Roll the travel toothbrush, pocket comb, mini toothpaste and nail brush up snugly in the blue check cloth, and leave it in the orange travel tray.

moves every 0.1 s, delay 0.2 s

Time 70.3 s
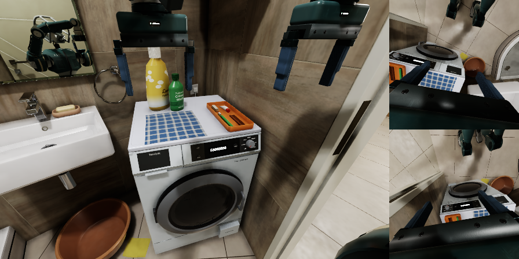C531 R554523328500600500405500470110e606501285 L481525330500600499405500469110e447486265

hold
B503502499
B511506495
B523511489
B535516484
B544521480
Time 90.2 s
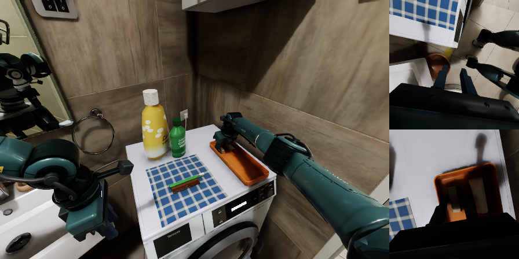C531 R533627414485594531590500543037e557564324 L451598298512599506543500410030e394502256

R500500500500500500495
hold
R500500500500500500495
hold
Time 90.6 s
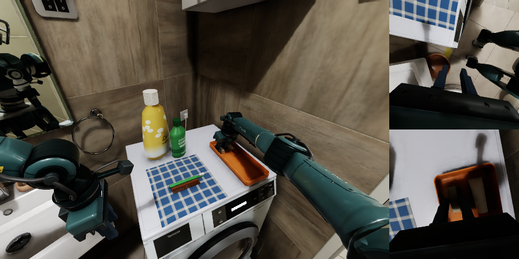C531 R534627414485594531590500543027e557564324 L451598298512599506543500410030e394502256

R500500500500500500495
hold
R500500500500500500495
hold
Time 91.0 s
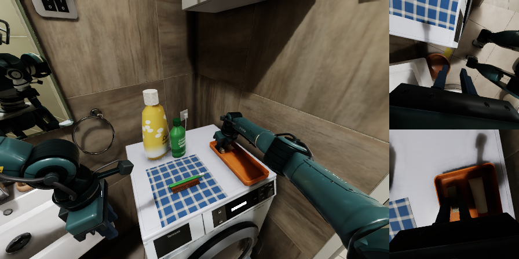C531 R534627414485594531590500543018e557564324 L451598298512599506543500410030e394502256

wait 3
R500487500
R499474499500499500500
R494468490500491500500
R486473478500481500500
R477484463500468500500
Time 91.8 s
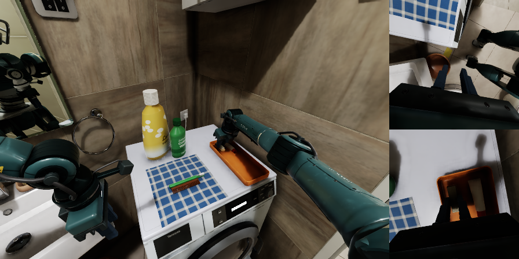C531 R533622414485594531590500543019e560562324 L451598298512599506543500410030e394502256

R470494451499457500500
R466499444499451500500
R466500444499451501500
R467501443499451501500
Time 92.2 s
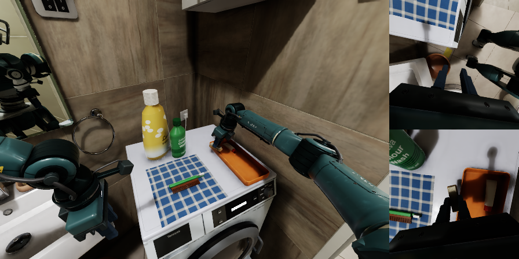C531 R524614399474594522563499577018e574564321 L451598298512599506543500410030e394502256

R467501443500450501500
R469502446500452500500
R471504452499456500500
R477509467499473500500
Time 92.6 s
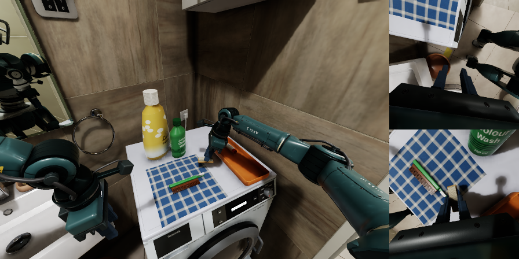C531 R510614375466594499497499600018e578567319 L451598298512599506543500410030e394502256

R483513482499490500500
R490510492
R495504497
hold
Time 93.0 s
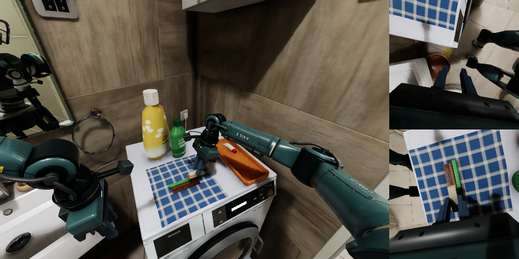C531 R500617360470594485456500590018e574569319 L451598298512599506543500410030e394502256

hold
hold
R502507500
R504514500
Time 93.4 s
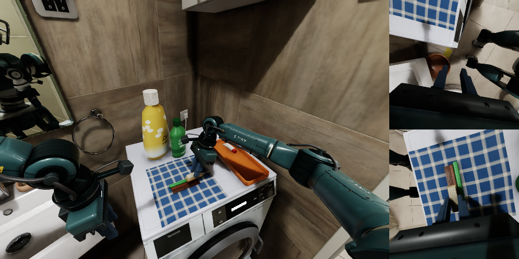C531 R499618359469594485456500590018e573570319 L451598298512599506543500410030e394502256

R504517500
R502515501500500500514
R500509501
R499503500
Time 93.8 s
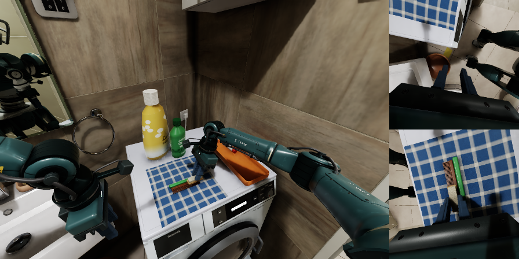C531 R500624359469594484456501590018e573572319 L451598298512599506543500410030e394502256

hold
hold
hold
R501487501
R503475503500503500500
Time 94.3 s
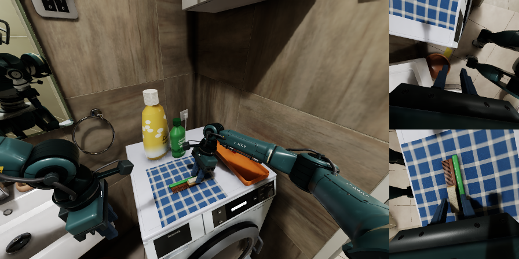C531 R500625359469594484456500590032e573573318 L451598298512599506543500410030e394502256

R514473515501515500500
R527481529500528500503
R538489542500539501500
R544494549500546501500
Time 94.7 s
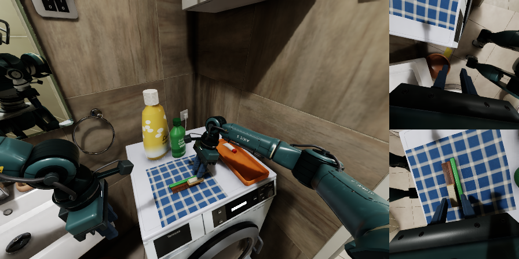C530 R503618362468594488465500593032e576569319 L451598298512599506543500410030e394502256

R548497551500549500500
R548497550500548500500
R548498550500548500500
R548499549500547500503
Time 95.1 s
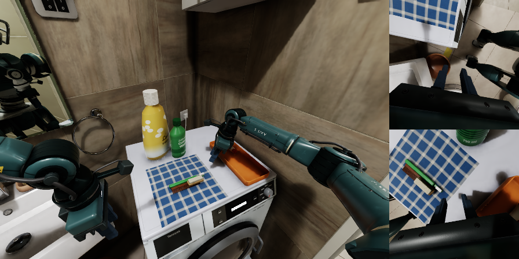C531 R521614382467594509528500596035e584566317 L451598298512599506543500410030e394502256

R543501544500542500500
R535505538500533500500
R524510528500519499500
R513513519
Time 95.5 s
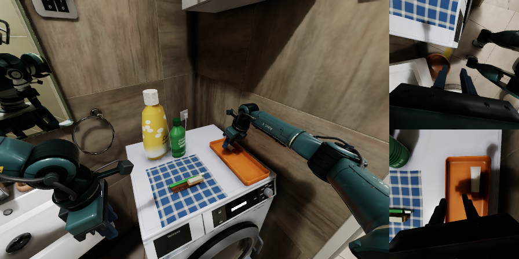C531 R541614402480594528582501557038e582564318 L451598298512599506543500410030e394502256

R505509510
R502504504
R500501501
hold
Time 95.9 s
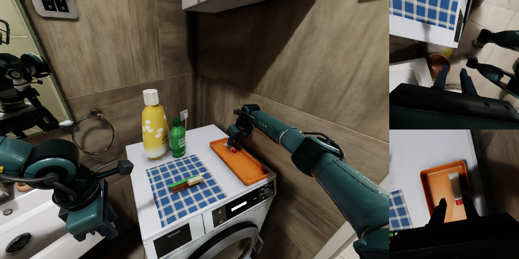C531 R549618411485594531591500542038e573562322 L451598298512599506543500410030e394502256

hold
hold
R502507502500499500503
R503514504500498500500
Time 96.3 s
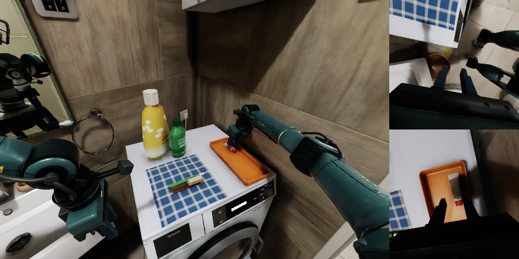C531 R549618412485594531590500543038e573562322 L451598298512599506543500410030e394502256

R502518504
R501517502
R500516501
R499514500
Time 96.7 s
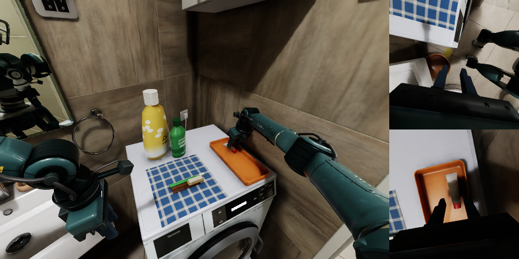C531 R550623413485594530590500544041e569563322 L451598298512599506543500410030e394502256

R500509500
hold
hold
R500499500500500500497
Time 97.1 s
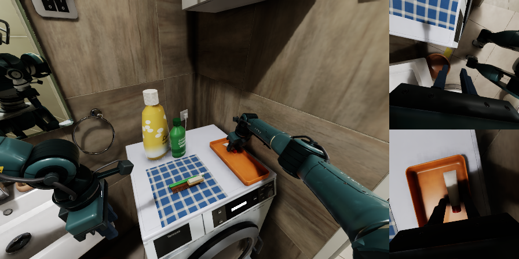C531 R550629413485594530590500544041e566565323 L451598298512599506543500410030e394502256

hold
R500500500500500500497
R500500500500500500497
R500500500500500500497
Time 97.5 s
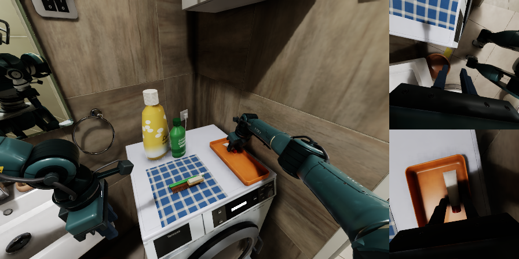C531 R550629413485594530590500544038e566565323 L451598298512599506543500410030e394502256

R500500500500500500497
R500500500500500500497
R500500500500500500497
R500500500500500500497
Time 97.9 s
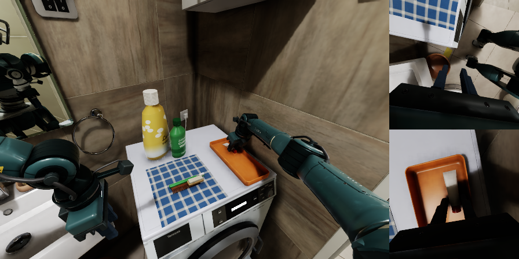C531 R550629413485594530590500544032e566565323 L451598298512599506543500410030e394502256

R500500500500500500497
R500500500500500500497
R500500500500500500497
hold
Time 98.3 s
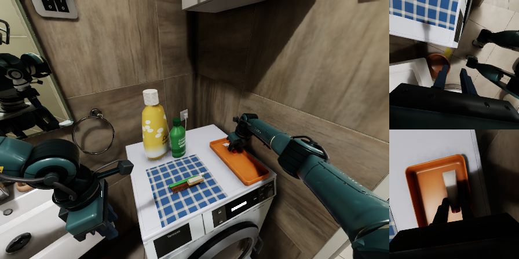C531 R550629413485594530590500544026e566565323 L451598298512599506543500410030e394502256

R500500500500500500497
hold
R500500500500500500497
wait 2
R500488500
R498476499500499500500
R492469493500494500500
R483471483500487500500
R470481471500478500500
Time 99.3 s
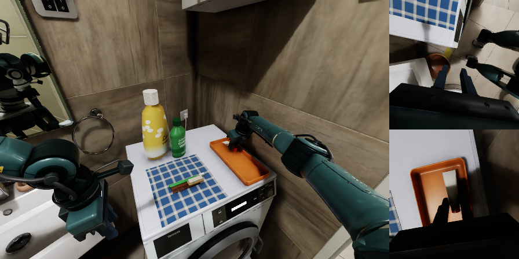C531 R549624413485594531589500545026e569563322 L451598298512599506543500410030e394502256

R459494461500471500500
R454500457500467500500
R453501456500466500500e506511494
R453501455499466501500
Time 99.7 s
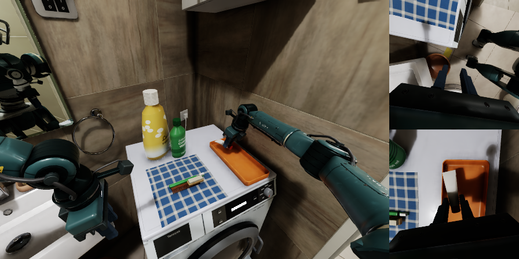C531 R537615402477594525572500569026e579564319 L451598298512599506543500410030e394502256

R453500456499466501500
R453500455500466500500
R453500455500466500500
R455500455500466500500
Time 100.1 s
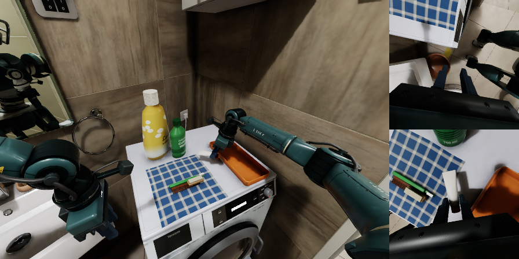C531 R518616383467594510530500595026e581568317 L451598298512599506543500410030e394502256

R456500456499467500500
R459502459499469500500
R463504465500473500500
R472508476500483500500
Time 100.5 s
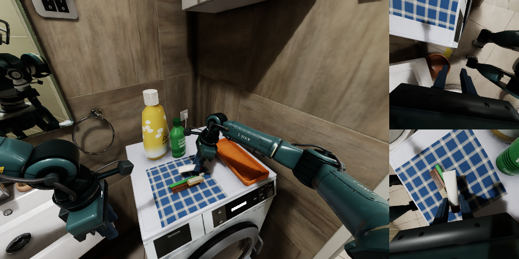C531 R498616363467594494481500598026e574570319 L451598298512599506543500410030e394502256

R482511487
R491510494
R496504498
hold
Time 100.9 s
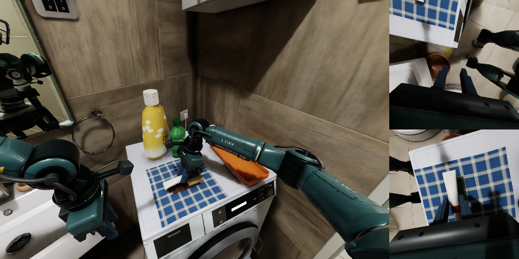C531 R486619352470594485455500590026e565572320 L451598298512599506543500410030e394502256

R500500500
hold
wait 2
R500507500
R500514500
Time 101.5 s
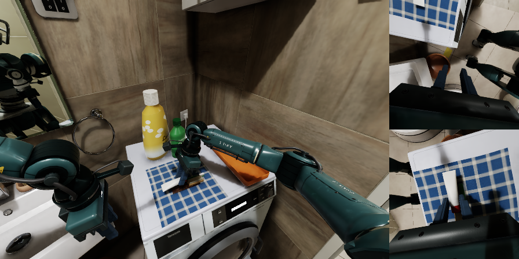C531 R485620352469594485456500590026e565573320 L451598298512599506543500410030e394502256

R500517500
R500515501500500500511
R500509500
hold
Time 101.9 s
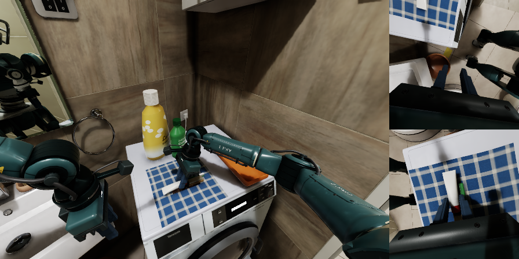C531 R485625352469594485456500590026e564574320 L451598298512599506543500410030e394502256

R500500500
hold
hold
hold
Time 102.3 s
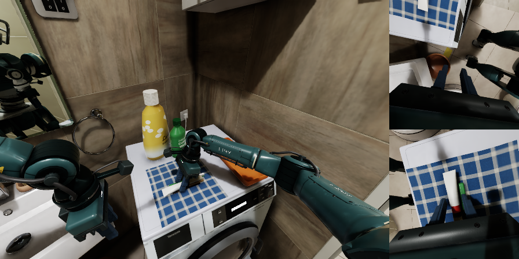C531 R485627352470594485456500590037e564575319 L451598298512599506543500410030e394502256

R500488500
R502477500 L501501501
R514474499502500498500 L508505506e503507510
R529479499503500494497 L516510512e507514520
R545489499504500491500 L524516520
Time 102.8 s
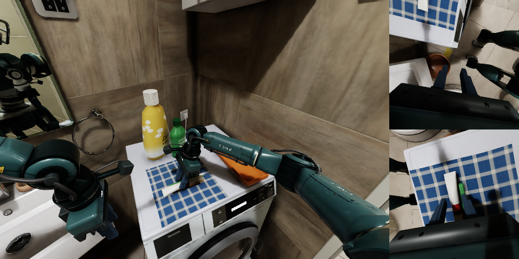C531 R485622352469594485456500590037e565573320 L451598298512599506543500410030e394503257

R554499498505500489496 L531521527
R558505498505500488500 L536524530
R558505498505500488500 L537525531500499499500
R551506495504500490500 L534527529
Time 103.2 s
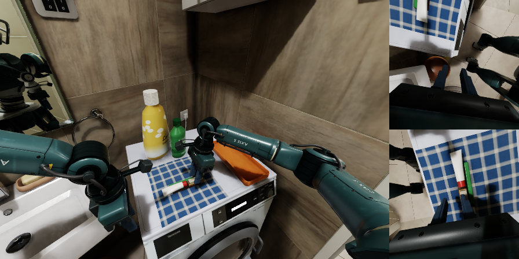C531 R502617351481598491456499590031e577569318 L460604306512599506543500410030e401509268

R541508491503500492500 L530527525
R526511487502499495500 L519525516
R514511486 L508521507
R505507491500500500500 L501513502
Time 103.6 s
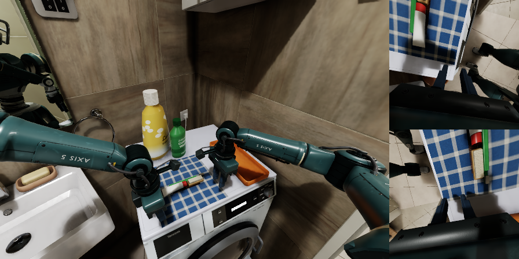C531 R524619349495600498456500590031e591566313 L475616318513599505544499410030e415519282

R502503496 L500505500
hold
R500500500
hold
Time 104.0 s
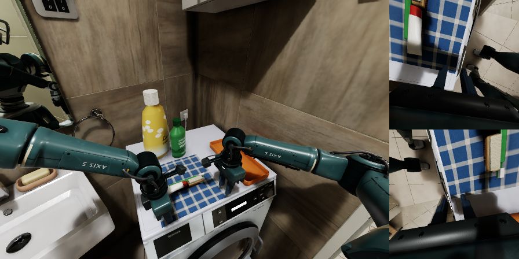C531 R528623345497600499456500590031e596567310 L477622320513599506544499410030e418523285

hold
R499509499500501500500 L495510499e501501501
R498518498 L492519498e500507502
R499522499500501500500 L494523499e496517503
R500520500500501500491 L497520500500500500492e494521503
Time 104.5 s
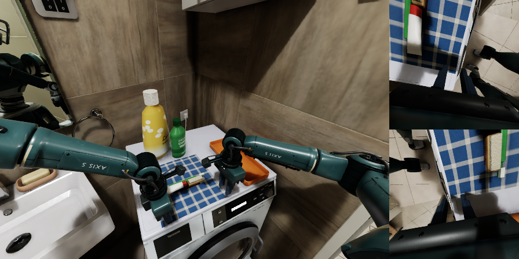C530 R528624345497600498456500590031e595567310 L476624320513599506544500410030e418524285

R499513501 L499513501e496515502
R498506502500500500485 L499505503500500500482
R498503503 L498503503
R498503504499500500494 L498503504500500500493
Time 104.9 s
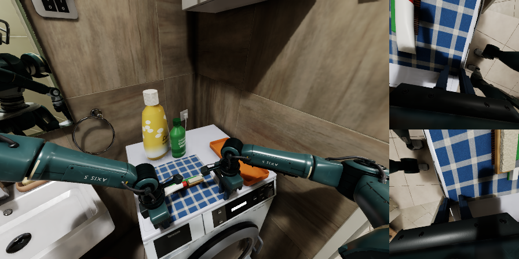C530 R527632344497600499457500590022e595570309 L475631319513599506544500410022e417530286

R498503504499500500495 L498503504500500500495
R499503504 L498503504
L498503503
hold
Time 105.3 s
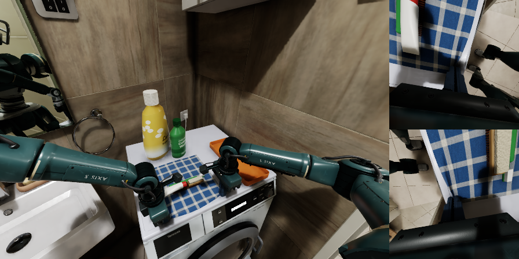C530 R526631346496600499457500590003e593570310 L474631321513599506543500410003e416531286

R500503500
hold
hold
hold
hold
